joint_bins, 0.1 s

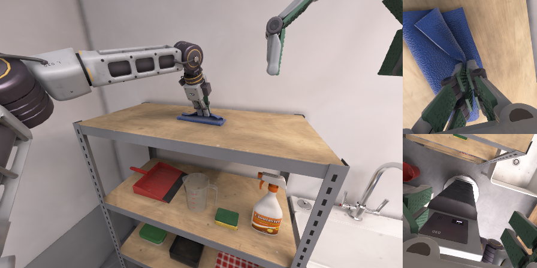R joints 162 22 -110 85 -26 109 -119, 349 -43 1533, 0 0 -100, 0 -100 0, 112. L joints -42 143 59 79 -69 71 -61, 712 237 1377, 50 -6 -86, 86 -10 50, 4. Torso joints 418. Camera 113 32 1540, 87 31 -39, 34 -94 0

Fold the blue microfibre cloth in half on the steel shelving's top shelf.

128 128 128 128 128 128 128 255 128 128 128 129 128 128 128 50 128
